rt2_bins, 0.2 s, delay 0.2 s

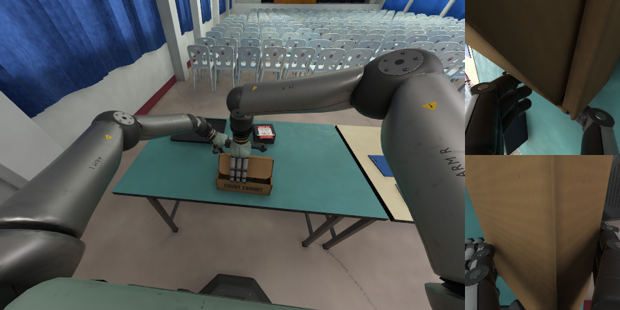R 566 20 129, 5 -1 -100, -100 4 -5, 126, tips 0 -76 145, 23 75 147, 0 74 147, -23 74 147. L 705 57 52, -1 -71 -71, 2 71 -71, 28, tips 0 24 145, 23 -22 147, 0 -22 147, -23 -22 147. Base. Head 6 46. Camera 136 9 629, 69 7 -72, 10 -99 0

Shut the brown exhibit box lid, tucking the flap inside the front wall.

0 130 128 126 129 121 128 32 128 126 130 128 124 129 128 125 129 128 125 129 128 128 128 128 128 128 199 128 128 128 128 128 127 128 128 128 128 128 128 128 128 128 128 128
